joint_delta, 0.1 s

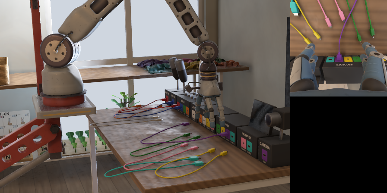R joints 23 42 107 1 30 -114, 766 -213 97, 2 0 -100, 0 100 0, 123, tips 19 -69 148, 18 70 148, -18 70 148, -18 -70 148. Torso joints 446. Base. Camera 85 -1744 527, 27 94 -20, 96 -28 -3

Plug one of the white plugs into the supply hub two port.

R500500500500500500503t500495499i500504499m500504499r500496499 B500500500
